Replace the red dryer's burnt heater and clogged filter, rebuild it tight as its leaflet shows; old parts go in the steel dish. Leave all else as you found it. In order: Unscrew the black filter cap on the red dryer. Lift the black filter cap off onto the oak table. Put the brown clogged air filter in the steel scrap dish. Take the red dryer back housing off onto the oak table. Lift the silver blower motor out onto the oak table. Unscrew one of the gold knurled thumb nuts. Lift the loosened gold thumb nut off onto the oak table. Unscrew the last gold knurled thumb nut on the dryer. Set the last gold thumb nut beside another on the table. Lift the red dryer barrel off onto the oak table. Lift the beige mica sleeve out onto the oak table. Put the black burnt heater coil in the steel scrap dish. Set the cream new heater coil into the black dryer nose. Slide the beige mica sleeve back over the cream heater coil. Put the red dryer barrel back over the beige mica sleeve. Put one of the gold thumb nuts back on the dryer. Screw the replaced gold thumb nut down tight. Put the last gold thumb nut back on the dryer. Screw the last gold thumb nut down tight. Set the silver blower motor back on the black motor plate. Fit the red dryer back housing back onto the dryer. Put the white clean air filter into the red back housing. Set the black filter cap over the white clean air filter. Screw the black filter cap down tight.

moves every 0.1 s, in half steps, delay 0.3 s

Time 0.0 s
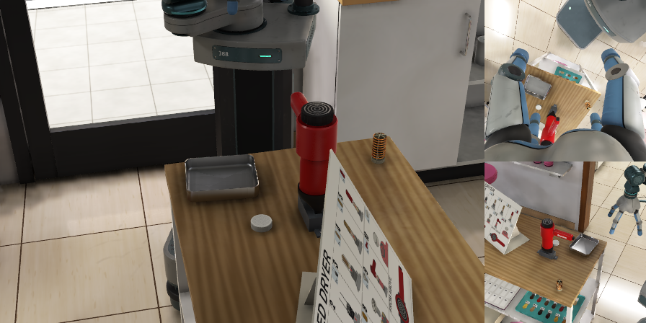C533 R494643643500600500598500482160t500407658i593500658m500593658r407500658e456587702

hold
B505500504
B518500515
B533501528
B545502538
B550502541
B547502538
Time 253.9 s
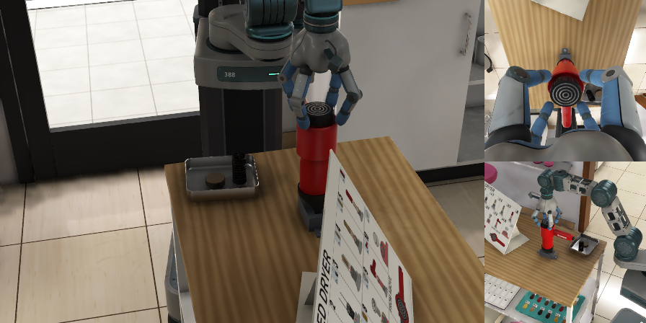C533 R529666551500600500418500558074t500453658i548500657m500547657r453500657e516598622

R500496500
R500488500
R499476501
R498460504500494500500
R495446513500486500500
R490446536500476500500
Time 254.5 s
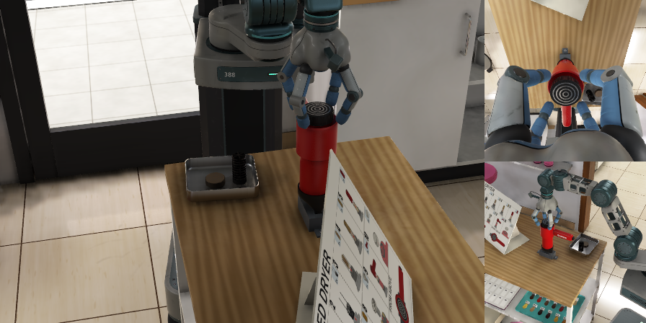C533 R529665551500600500418500558076t500453657i548500657m500547658r453500657e516598622

R482452560500464500500
R479464580500448500500
R477474587500436500500
R476484583503432500500
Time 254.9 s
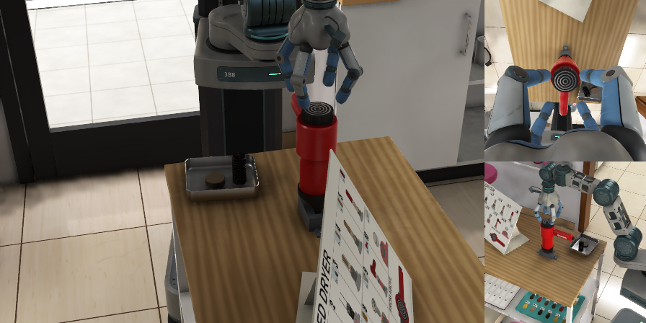C533 R528655554500600500413500549076t500452657i548500657m500547658r453500657e515596625

R479490574503436500500e487484569
R487496553503450500500
R493498534501468501500
R494500514501486501500
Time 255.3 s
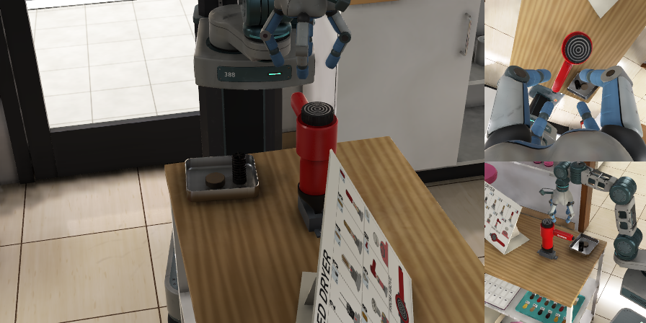C533 R523649572500600499400500508076t500452657i548500657m500547658r453500657e510588643

hold
hold
hold
hold
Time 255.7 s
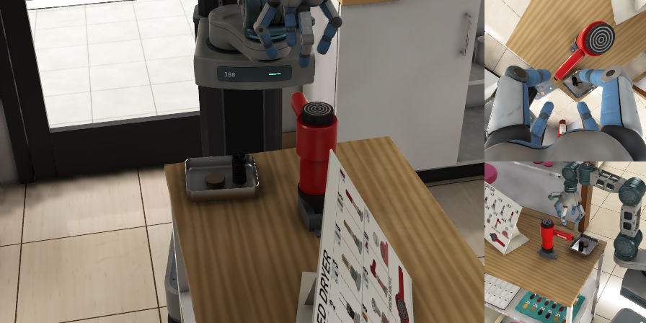C533 R520649580500600499402500482076t500452657i548500657m500547658r453500657e509587651

hold
hold
hold
hold
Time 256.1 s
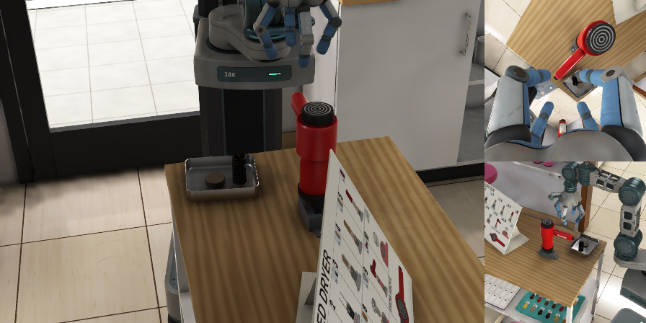C533 R521649580500600500402500482076t500452657i548500657m500547658r453500657e509587651

hold
hold
hold
hold
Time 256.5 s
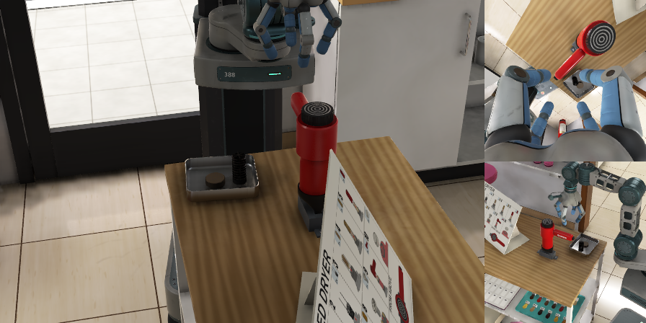C533 R521649580500600500402500482076t500452657i548500657m500547658r453500657e509587651

hold
hold
hold
hold
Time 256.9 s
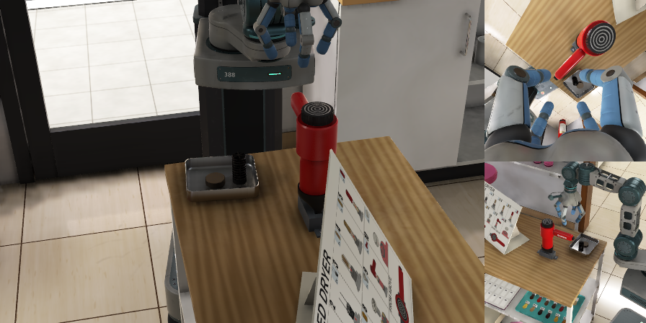C533 R521649580500600500402500482076t500452657i548500657m500547658r453500657e509587651

done
